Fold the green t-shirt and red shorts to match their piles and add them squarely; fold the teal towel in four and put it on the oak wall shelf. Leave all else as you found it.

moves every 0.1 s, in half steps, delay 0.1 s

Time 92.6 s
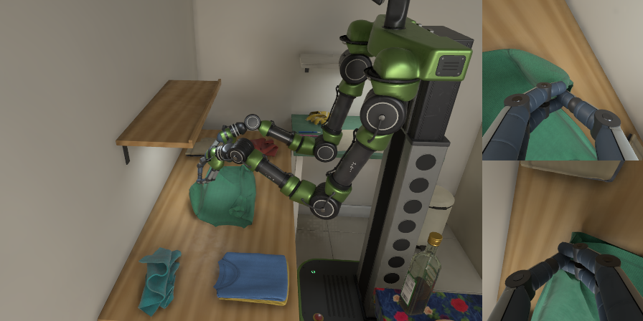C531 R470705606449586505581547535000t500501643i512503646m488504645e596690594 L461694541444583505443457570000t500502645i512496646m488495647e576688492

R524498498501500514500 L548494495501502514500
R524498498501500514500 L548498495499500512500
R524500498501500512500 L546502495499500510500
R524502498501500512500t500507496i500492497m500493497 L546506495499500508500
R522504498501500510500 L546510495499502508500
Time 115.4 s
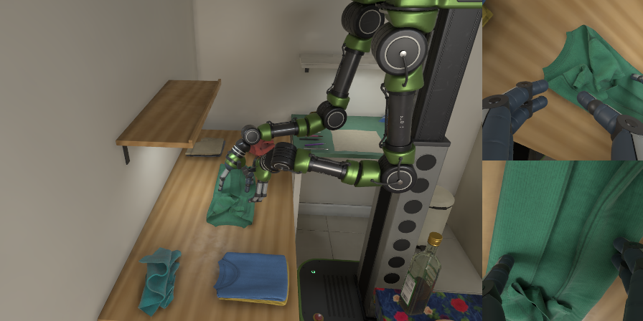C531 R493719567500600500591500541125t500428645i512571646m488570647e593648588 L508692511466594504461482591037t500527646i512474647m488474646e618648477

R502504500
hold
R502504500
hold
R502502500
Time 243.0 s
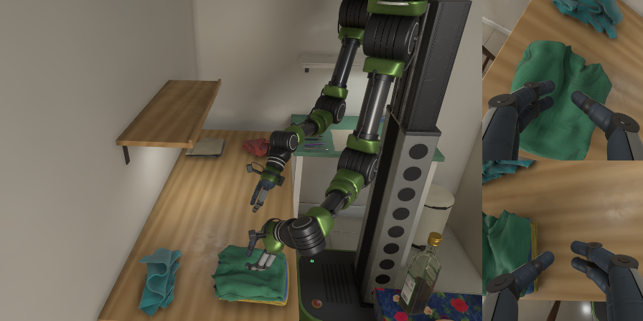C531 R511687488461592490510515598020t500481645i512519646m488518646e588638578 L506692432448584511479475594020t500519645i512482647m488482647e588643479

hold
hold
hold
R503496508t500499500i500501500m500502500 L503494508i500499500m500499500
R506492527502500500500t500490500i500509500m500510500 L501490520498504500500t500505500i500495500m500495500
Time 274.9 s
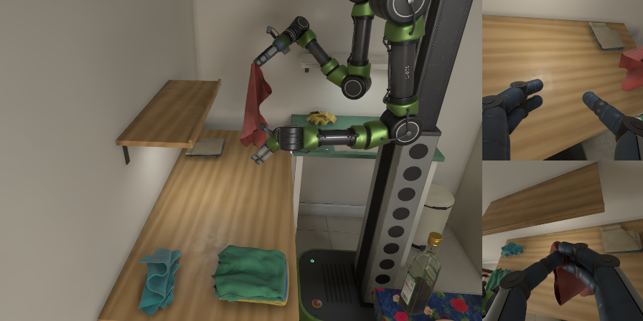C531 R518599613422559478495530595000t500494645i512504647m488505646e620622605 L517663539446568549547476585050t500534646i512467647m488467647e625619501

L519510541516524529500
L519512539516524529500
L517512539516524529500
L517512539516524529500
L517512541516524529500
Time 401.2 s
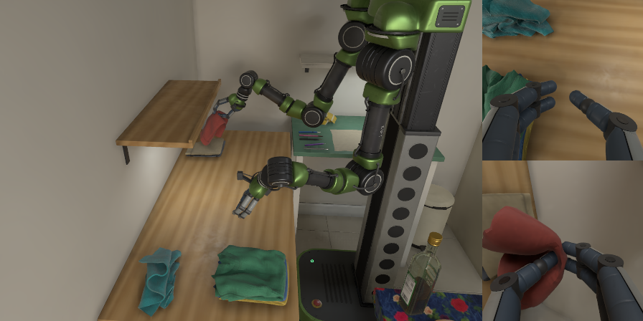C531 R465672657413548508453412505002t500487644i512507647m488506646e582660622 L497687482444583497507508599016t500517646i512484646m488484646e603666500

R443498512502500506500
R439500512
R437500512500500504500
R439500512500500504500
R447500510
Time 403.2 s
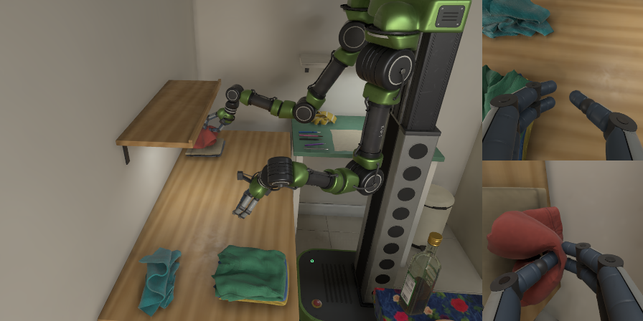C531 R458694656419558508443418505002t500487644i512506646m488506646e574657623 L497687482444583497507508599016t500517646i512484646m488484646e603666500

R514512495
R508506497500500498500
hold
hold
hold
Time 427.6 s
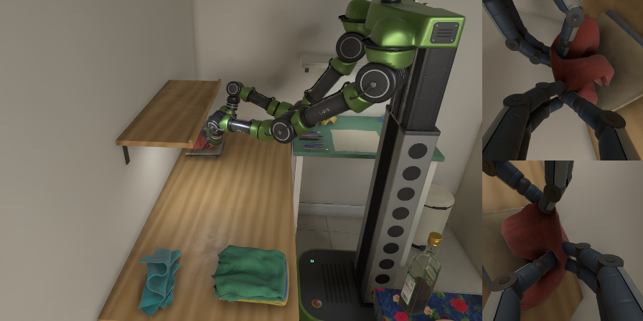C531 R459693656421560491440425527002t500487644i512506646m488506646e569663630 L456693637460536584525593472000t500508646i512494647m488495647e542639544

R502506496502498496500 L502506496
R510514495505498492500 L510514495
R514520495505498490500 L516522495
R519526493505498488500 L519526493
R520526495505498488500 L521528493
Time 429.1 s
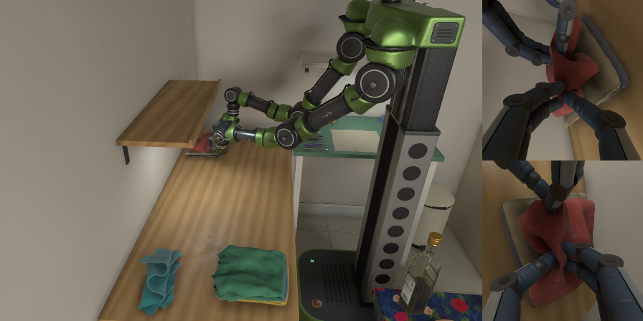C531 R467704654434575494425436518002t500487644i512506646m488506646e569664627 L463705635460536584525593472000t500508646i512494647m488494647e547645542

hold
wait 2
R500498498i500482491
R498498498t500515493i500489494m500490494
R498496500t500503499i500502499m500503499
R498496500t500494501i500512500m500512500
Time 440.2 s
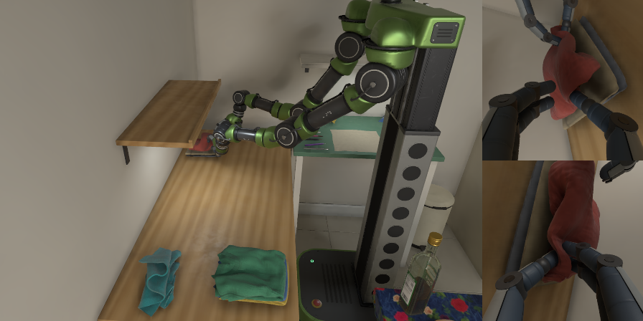C531 R469709667427558465447418476002t500489646i512507648m488508648e573663635 L463706636461536585525593472019t500518646i512483646m488483647e547644543

L516506507
L516508507
L516508505
L518506507
L518506507
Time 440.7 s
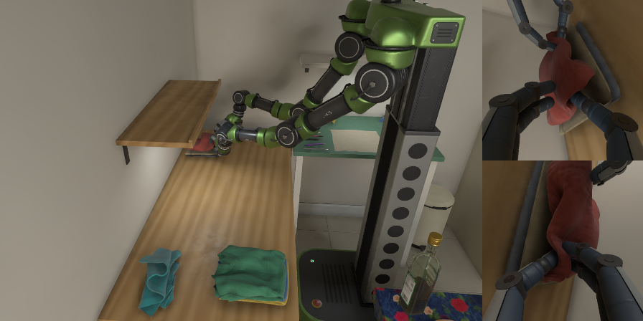C531 R469709667427558465447418476002t500489646i512507648m488508648e573663635 L466708638461536585525593472019t500518646i512483646m488483647e548645544

L518506507
L518506507
L516506505
L514506505
L512506503
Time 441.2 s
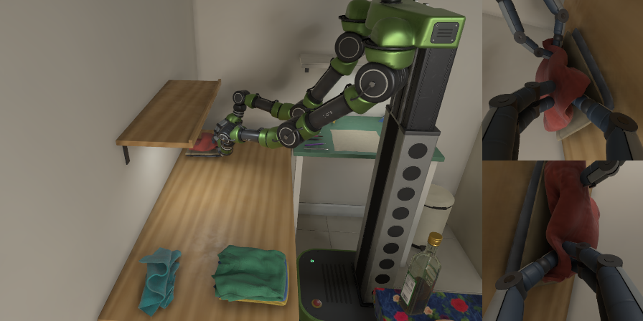C531 R469709667427558465447418476002t500489646i512507648m488508648e573663635 L469709640461536585525593472017t500517645i512483646m488483647e550646544

hold
hold
hold
L506496496t500503501
L508494495
L515492493
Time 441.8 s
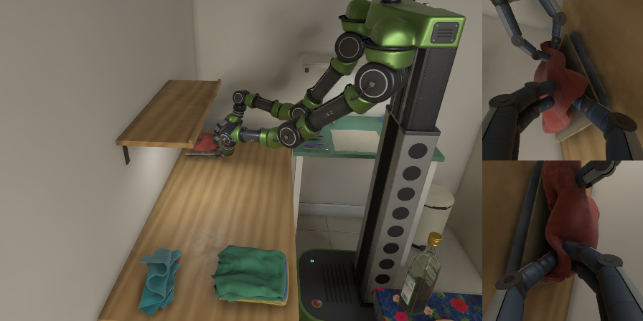C531 R469710667427558465447418476002t500489646i512507648m488508648e573663635 L470710640461536584525593472018t500518646i512483646m488483647e551646544

R502496496 L517490493t500502500
L518492495t500501500
L518494495t500499500
L518496497
L520498497
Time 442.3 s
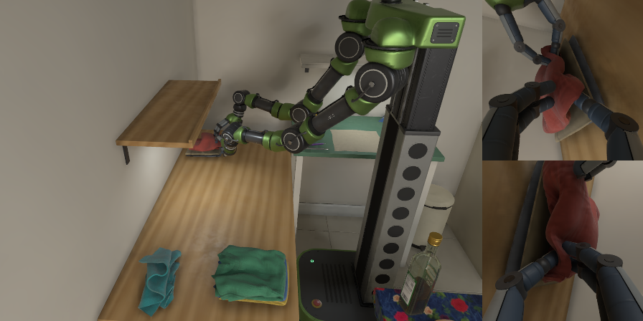C531 R469709667427558465447418476002t500489646i512507648m488508648e573663635 L474709640461536584525593472019t500519646i512483646m488483647e554651542

L518500497
L514498497
hold
hold
L502498498
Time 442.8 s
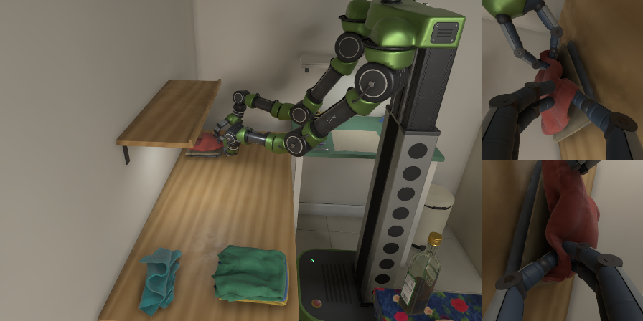C531 R469709667427558465447418476002t500489646i512507648m488508648e573663635 L475709640461536585525593472019t500518646i512483646m488483647e556653541

hold
L502498498500500502500
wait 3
Lt500494500i500505500m500505500
hold
Lt500494500m500505500
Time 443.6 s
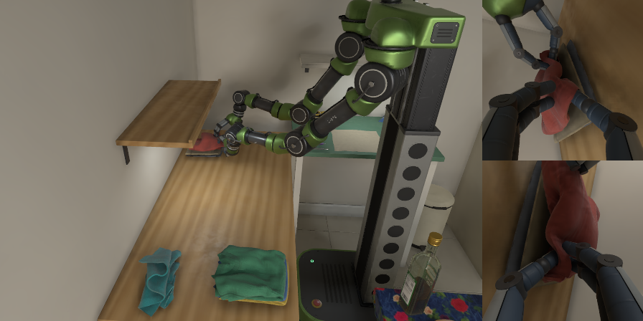C531 R469709667427558465447418476002t500489646i512507648m488508648e573663635 L475709640460536584524593472014t500516646i512485647m488484647e556653541

Lt500494500i500505500m500505500
Lt500494499i500505500m500505500
Lt500494499i500505500m500506500
Lt500494500i500505500m500506500
Lt500494500i500506500m500507499
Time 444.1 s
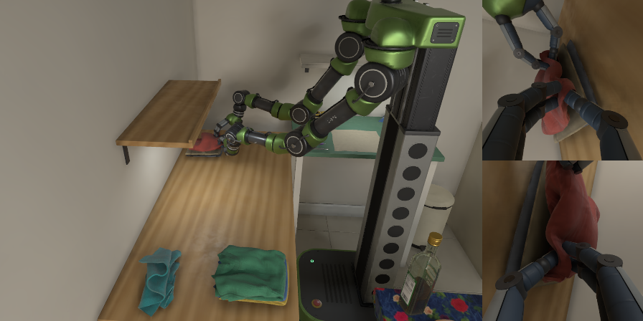C531 R469709667427558465447418476002t500489646i512507648m488508648e573663635 L475709640460536584524593472002t500509646i512491647m488490648e556653541

Lt500499499i500506499m500508498
Li500508499m500505498
Lt500492496i500506497m500507497
Lt500481492i500511494m500513494
Lt500473486i500517490m500520490
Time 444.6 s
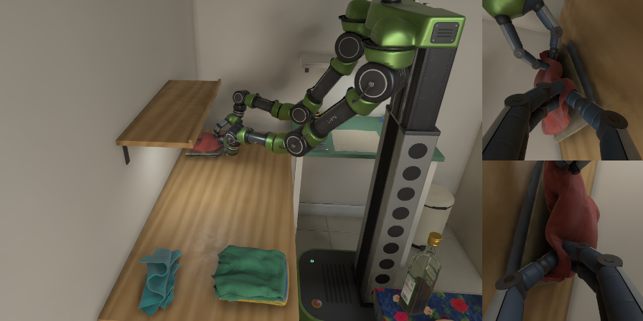C531 R469709667427558465447418476002t500489646i512507648m488508648e573663635 L475709640460536584524593472000t500509646i512494647m488491648e556653541

Lt500472484i500520489m500522488
hold
Lm500522489
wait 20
Re496510502 L502496498e500512500
R502496498e496520502 Le502524498
Re496532502 Le502538496
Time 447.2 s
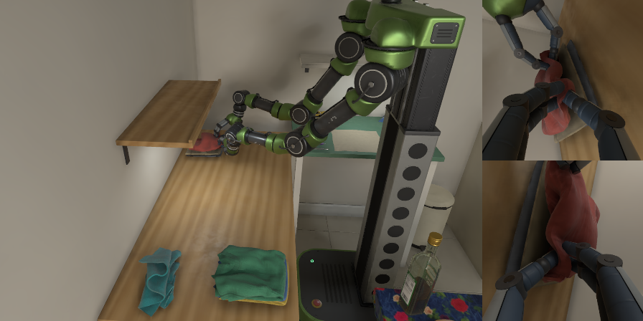C531 R469710667427558465447419476002t500489646i512507648m488508648e573665635 L476709640460536584524593472000t500507646i512494647m488492648e557655541

Re496538502 Le502544496
R500496498e494542504 Le502550496
Re494542504 Le502550496
Re492540503 Le502548498
R502498498e494536504 Le500542498
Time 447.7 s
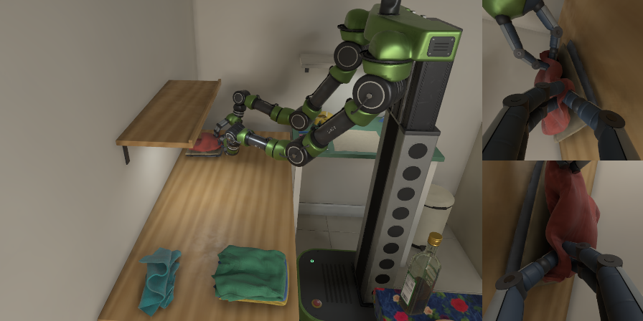C531 R469709667426558465447418476002t500489646i512507648m488508648e573673636 L475709640460536584524593472000t500507646i512494647m488492648e558665540

Re494530504 L502498496e498534500
Le498522500
hold
hold
L502498498
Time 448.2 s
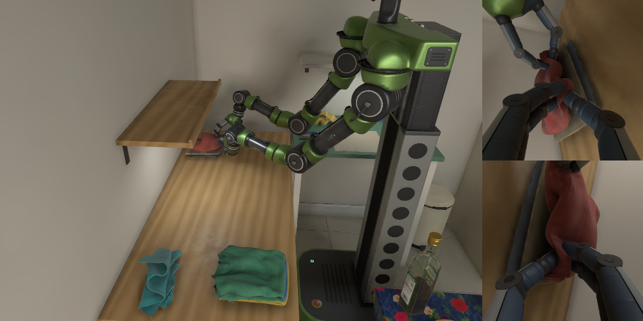C531 R469709667427558465447418476002t500489646i512507648m488508648e572678636 L476709639460536584524593472000t500507646i512494647m488492648e558670539

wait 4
R500492498 L498492496502500502500
R502484500 L496484494504500504500
R500472502 L491474491505498508500
R502466502 L489468491505498512500
R500462502 L487466491505498514500
R500462502502502500500 L487464491505498514500
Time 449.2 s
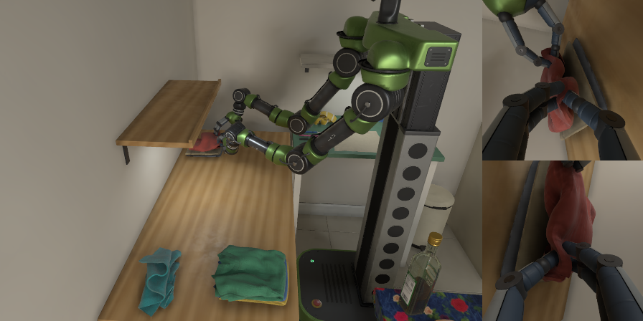C531 R469705668427558465447418476002t500489646i512507648m488508648e571677637 L473704639458531585519595475000t500507646i512494647m488492648e559671538

R500460504500502502500 L485464491507498513500
R500462502500502504500 L485462491507498513500
R498460504495500512500 L485462491509496511500
R498462504493498520500 L484462493513494511500
R498464504488498525500 L484464493515492511500
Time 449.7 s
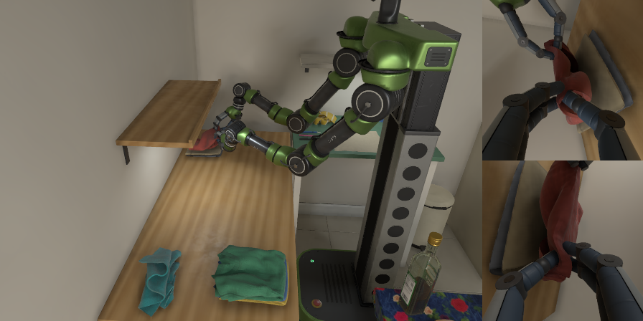C531 R468697669423554464451416478002t500489646i512507648m488508648e571676638 L470697637454523586511597480000t500507646i512494647m488492648e559672536

R496464504488498527500 L484464493515492509500
R494462504488500527500 L484464493515492509500
R492462503488500527500 L482464493513492509500
R492464503488500527500 L482466493513494509500
R490464503488500525500 L480464493513494509500
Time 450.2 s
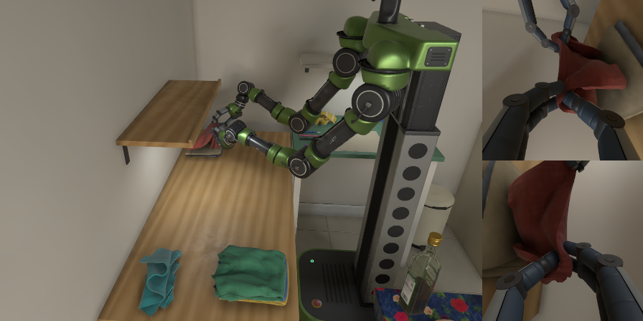C531 R466690669416537460467407484002t500489646i512508648m488508648e574677639 L466690637449512585506599490000t500506646i512494647m488492648e560673535

R490464503493500520500 L480464493512494507500
R490464501495500514500t500525486 L480464495
R488464501 L478464494
R488464501 L478464494
R486464501 L478464494
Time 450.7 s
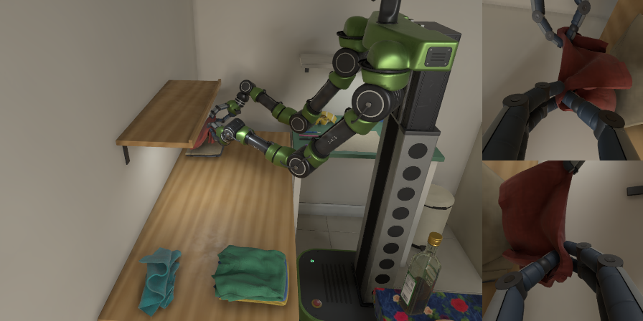C531 R463683670413525459478403489002t500490645i512508648m488508648e573677640 L462683637446505584503600496000t500506646i512494647m488491648e558671536

R486464503 L478464494
R488470503 L482470495
R492476503 L486476493
L490484493
hold
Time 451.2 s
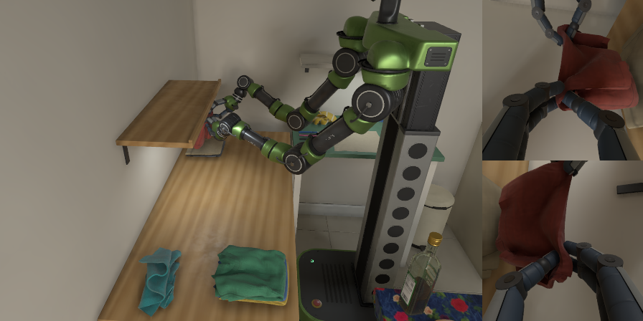C531 R460677670412525458478403489002t500490645i512508648m488508648e570675642 L458677637446505584503600496000t500506646i512494647m488491648e555669537

hold
hold
hold
hold
hold
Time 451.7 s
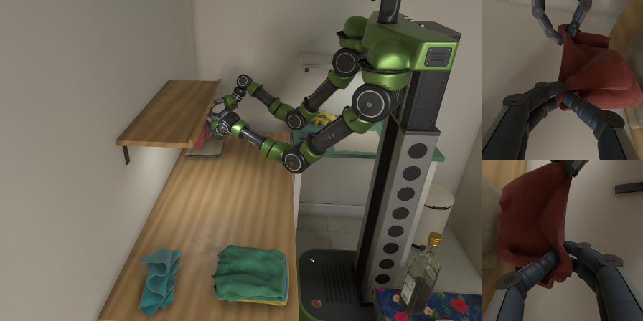C531 R460677670412525458478403489002t500490645i512508648m488508648e570674642 L458677637446505584503600496000t500506646i512494647m488491648e555669537

hold
hold
hold
hold
hold
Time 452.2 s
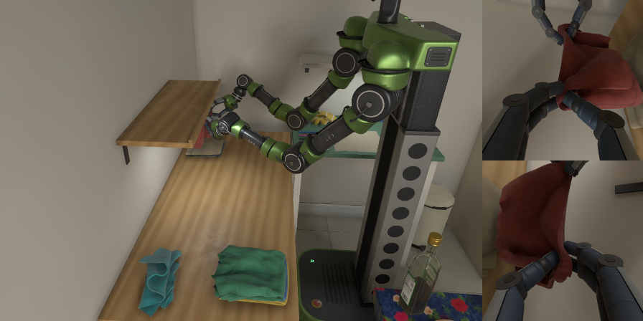C531 R460677670412525458478403489002t500490645i512508648m488508648e570674642 L458677637446505584503600496000t500506646i512494647m488491648e555669537

hold
hold
hold
hold
hold
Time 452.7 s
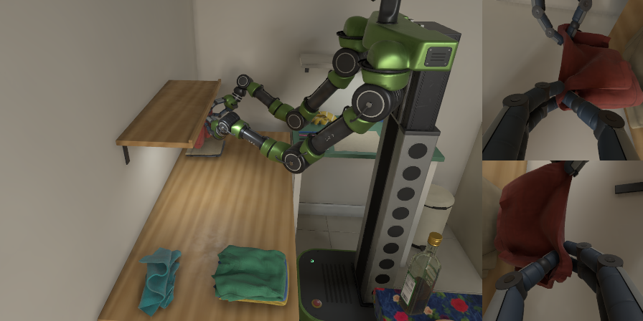C531 R460677670412525458478403489002t500490645i512508648m488508648e570674642 L458677637446505584503600496000t500506646i512494647m488491648e555669537

hold
hold
hold
hold
hold
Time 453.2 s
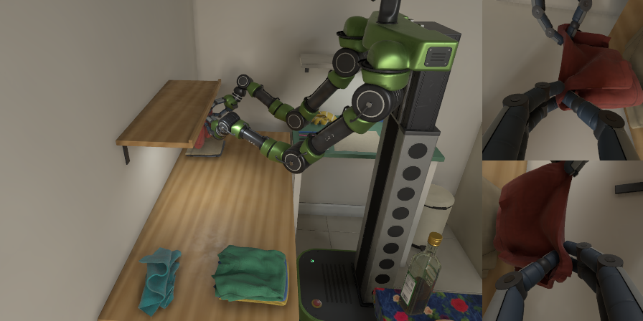C531 R460677670412525458478403489002t500490645i512508648m488508648e570674642 L458677637446505584503600496000t500506646i512494647m488491648e555669537

R504498502
R498496502 L496498494
R490494503 L490496495
R482494503 L482494497
R476492504 L476494498
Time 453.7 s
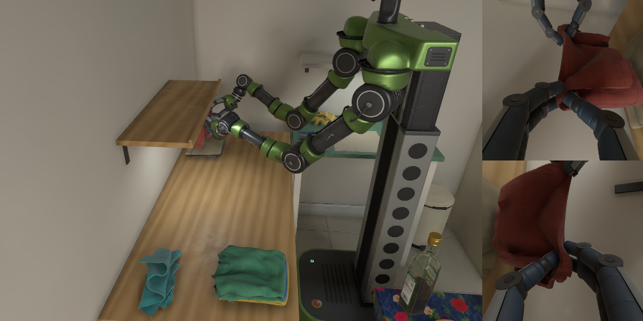C531 R458676670412525458478403489002t500490645i512508648m488508648e569674642 L456677637446505584503600496000t500506646i512494647m488491648e554668538

R471492506500500498500 L472492500
R470492506 L470492500
R470494506 L470494500
R468494504 L468496500
R466496506 L464498501
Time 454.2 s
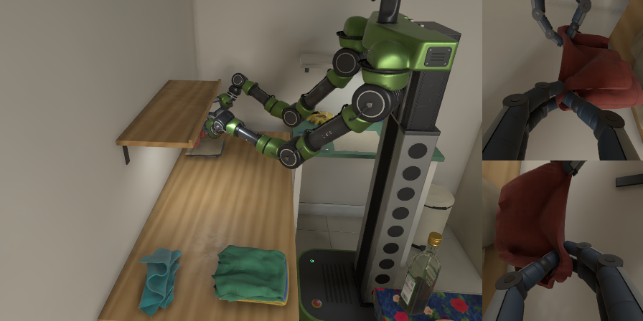C531 R452676671413525458477403489002t500490645i512508648m488508648e564669644 L450676638446505584503600496000t500506646i512494647m488491648e549663540

R463496507502500500500 L462496501
R463498507 L462498501
R466498506 L464498501
R476498504 L472498500
R486500503 L484500497
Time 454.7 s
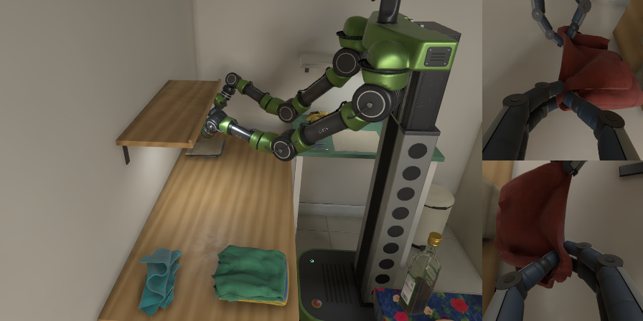C531 R444675672413525458477403489002t500490645i512508648m488508648e559664646 L442676640446505584503600496000t500506646i512494647m488491648e543655543

R498510502 L496512496
R506520500 L504522494
R510530499 L510530495
R514534499 L513534493
R516534499502500498500 L517532493498500498500
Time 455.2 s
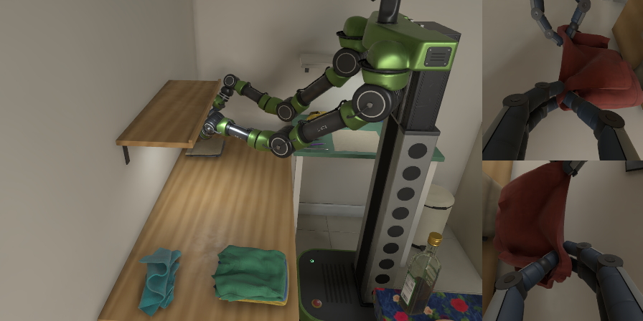C531 R444679673413525458477403489002t500490645i512508648m488508648e559665646 L442679640446505584503600496000t500506646i512494647m488491648e543655543

R518530497502500496500 L517530493496500498500
R520528497502500494500 L521528491
R522526498502500494500 L521528491496502496500
R524526496502500494500 L523528490
R524526496 L523524490496502496500
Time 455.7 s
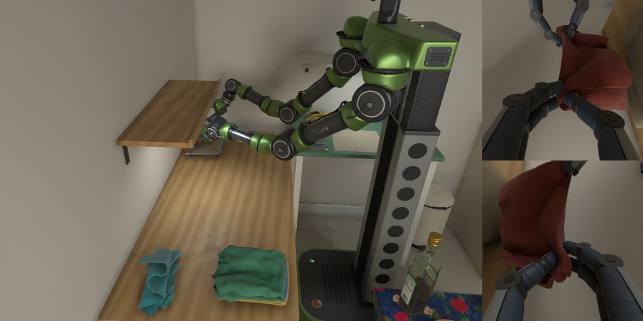C531 R448686672414528458474404488002t500490645i512508648m488508648e562668645 L446686639447508584505600494000t500506646i512494647m488491648e545658542

R524524496504500494500 L523526490496500496500
R524524496504500494500 L523524490496500496500
R524524496505500492500 L523524490494502496500
R525524494505500492500 L525524490494502496500
R525522494505500492500 L525524490494502494500
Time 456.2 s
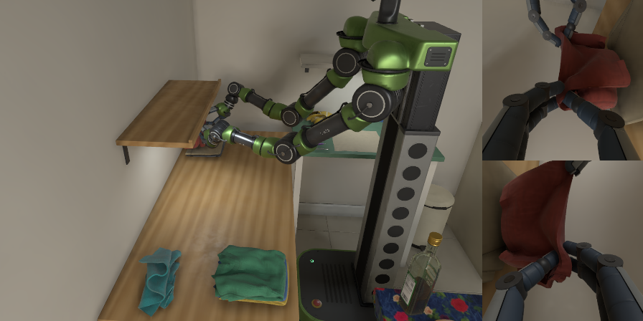C531 R451691671415532459471405486002t500490645i512508648m488508648e565671643 L450691638448511585507599491000t500506646i512494647m488491648e547661541

R527522494505500492500 L525524490494502494500
R527522494505500492500 L525522490494502494500
R527522494505500490500 L525522490494502494500
R527522494505500490500 L527522490494502494500
R526522496505500490500 L527522490492502493500
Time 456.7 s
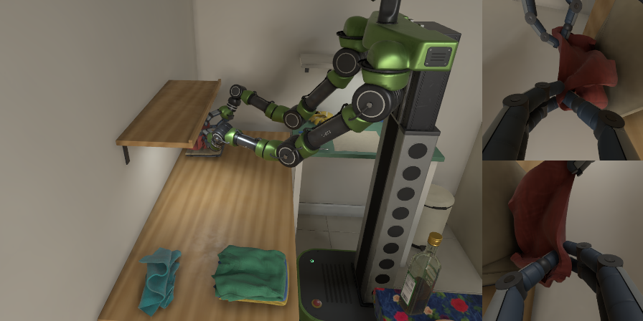C531 R457696670417539460465408483002t500489645i512508648m488508648e567673641 L455697637450517585512598487000t500506646i512494647m488491648e550664539

R526522496505500490500 L527522490492504493500
R528522496505502488500 L527522492493504491500
R528522496505502488500 L527522492493504491500
R529520494505500488500 L527522492493504491500
R522516496505500490500 L523518492492502493500
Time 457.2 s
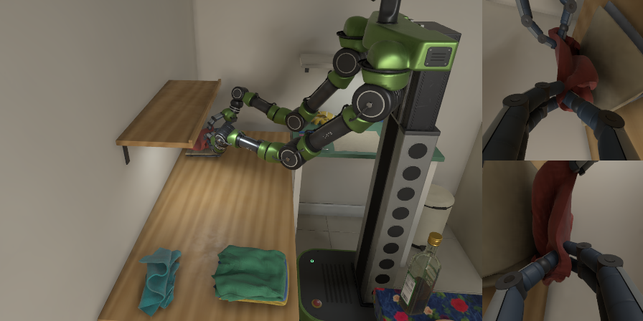C531 R462701669420546462459411481002t500489646i512508648m488508648e570675639 L460702636454524585516597482000t500506646i512494647m488491648e552666539

R518512497505500492500 L517512491494502494500
L511506493
R508504499
hold
hold
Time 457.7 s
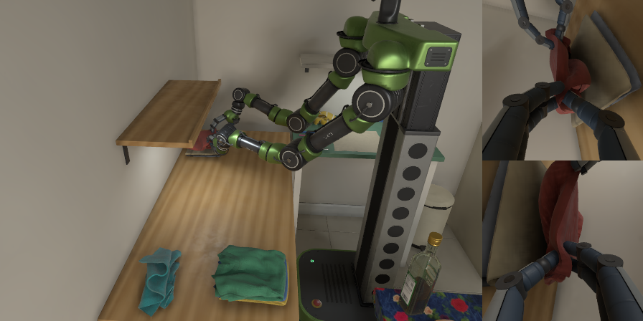C531 R464703669421549463456413480002t500489646i512508648m488508648e571676638 L462703636455527585519596479000t500506646i512494647m488491648e552666539

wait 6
R506500498502500498500 L504500494
R508502497502500496500 L509502493498500498500
R513504493503500492500 L515506491496502496500
R515506491505500492500 L517508489494502494500
R517508489505500490500 L519508487492502493500
R517508491505500490500 L519508487492502493500
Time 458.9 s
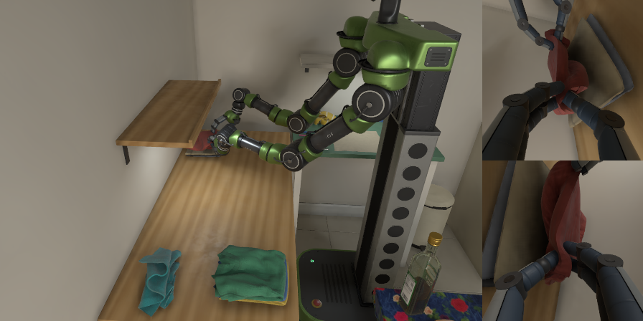C531 R466705668423552464452415478001t500489646i512508648m488508648e571677637 L464705635457530585521595477000t500506646i512494647m488491648e553667538

R517508491505500490500 L521508489492502493500
R517508493505500490500 L519508489494502494500
R517510493 L519508491494502496500
R517510493502500494500 L519508491496502496500
R519510493 L521510491
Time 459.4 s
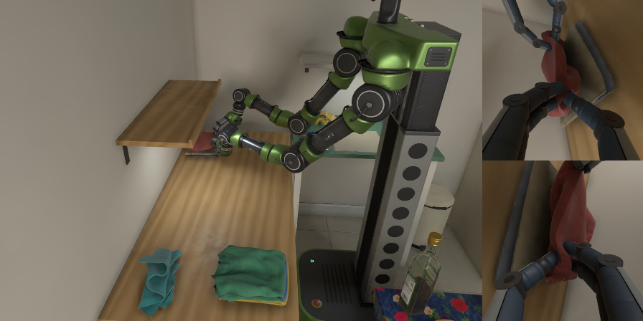C531 R468707666426557465448418476001t500489646i512508648m488508648e572678636 L467706634459535584524593473000t500506646i512494647m488491648e554668538

R519510493 L521510491
R516510495 L521512491
R516510495 L521510493
R514508497 L516508495
R512506497 L514508495
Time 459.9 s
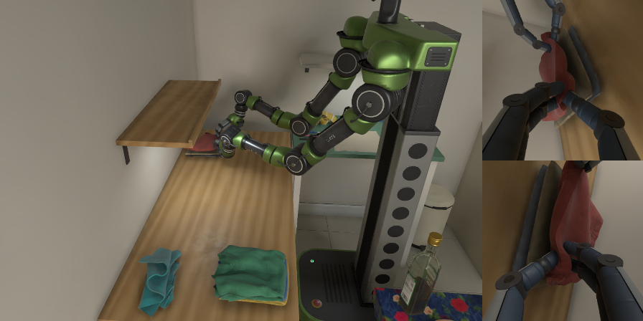C531 R471709665427558465447419476001t500489646i512508648m488508648e575679634 L471709633460536584525593472000t500506646i512494647m488491648e557671536

hold
R504500498
hold
hold
R502498502 L502498500
R502500504 L502500502
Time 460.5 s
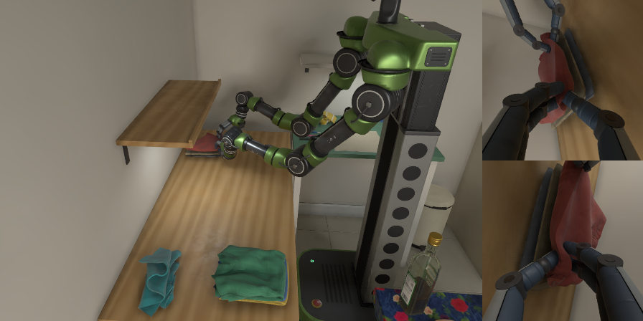C531 R472710665427558465447419476001t500489646i512508648m488508648e575680634 L472710633460536584525593472000t500506646i512494647m488491648e558671536

R499500508 L502500504
R499500508 L502502504
R499500508 L502502504
R502500506 L500502504
R502500504
